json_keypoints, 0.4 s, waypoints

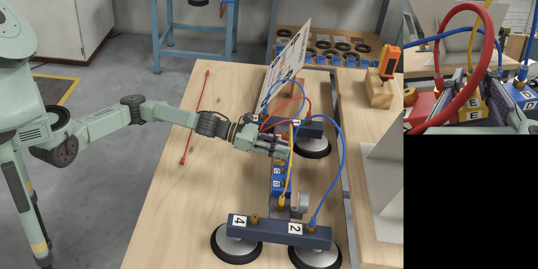R 850 -314 170, 70 -70 -9, -71 -71 0, 27. Base. Camera 182 -1110 1023, 34 70 -62, 90 -43 1
{"arm": {"points": [765.3, -229.3, 180.2, 866.6, -297.0, 169.7, 833.1, -330.6, 169.6]}, "base": [0.0, 0.0, 0.000]}

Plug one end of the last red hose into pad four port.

{"arm": {"points": [660.3, -125.8, 208.1, 752.3, -186.8, 155.2, 725.5, -222.5, 171.2]}, "base": [-0.1, -0.2, 0.000]}
